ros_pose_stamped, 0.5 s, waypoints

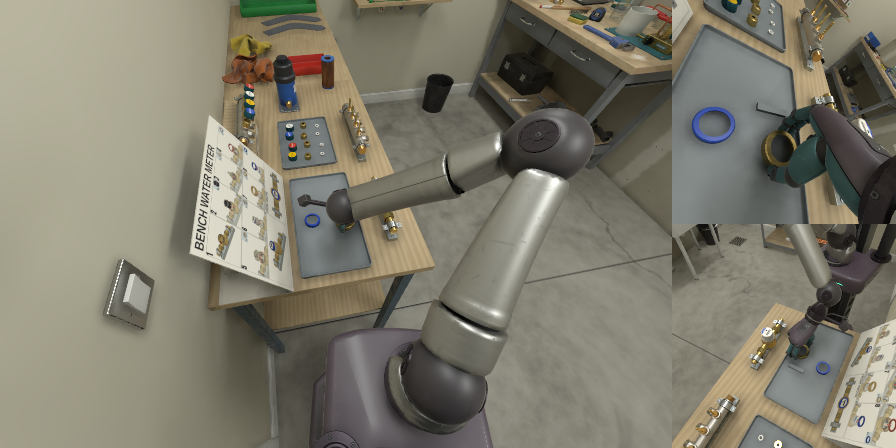R 490 148 20, 0 0 -100, 98 -19 0, 52, tips 15 14 124, 24 80 125, 6 81 125, -10 40 61, -21 40 55. Camera 14 157 687, 57 2 -82, 4 -100 0
pose: {position: {x: 0.4903, y: 0.1481, z: 0.0199}, orientation: {x: -0.771, y: -0.636, z: 0.001, w: 0.002}}
gripper: {position: 0.0521}
thumb: {thumb_x: 0.0148, thumb_y: 0.0135, thumb_z: 0.1244}
index: {index_x: 0.0243, index_y: 0.0802, index_z: 0.1252}
middle: {middle_x: 0.0059, middle_y: 0.0811, middle_z: 0.1251}
ring: {ring_x: -0.0096, ring_y: 0.0400, ring_z: 0.0607}
little: {little_x: -0.0207, little_y: 0.0396, little_z: 0.0548}

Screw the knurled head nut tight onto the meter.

pose: {position: {x: 0.4926, y: 0.1432, z: 0.0662}, orientation: {x: -0.760, y: -0.650, z: 0.002, w: 0.002}}
gripper: {position: 0.0373}
thumb: {thumb_x: 0.0171, thumb_y: 0.0434, thumb_z: 0.1182}
index: {index_x: 0.0229, index_y: 0.0650, index_z: 0.1231}
middle: {middle_x: 0.0055, middle_y: 0.0668, middle_z: 0.1221}
ring: {ring_x: -0.0096, ring_y: 0.0410, ring_z: 0.0569}
little: {little_x: -0.0208, little_y: 0.0398, little_z: 0.0521}
